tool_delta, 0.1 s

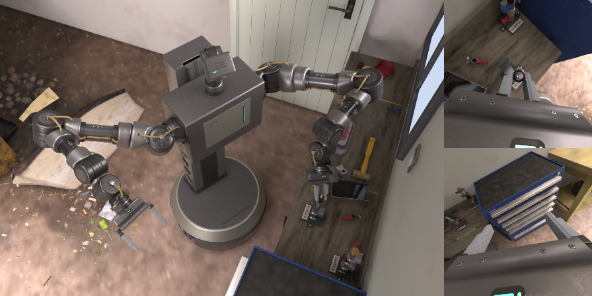R -278 1227 463, 64 53 -56, -69 6 -72, 110. L 330 1388 667, 5 86 -51, -99 0 -11, 21. Base. Camera 1560, -3 84 54, 100 4 0

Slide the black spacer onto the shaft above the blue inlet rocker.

R500500500 L483500529500500500495 B500500500
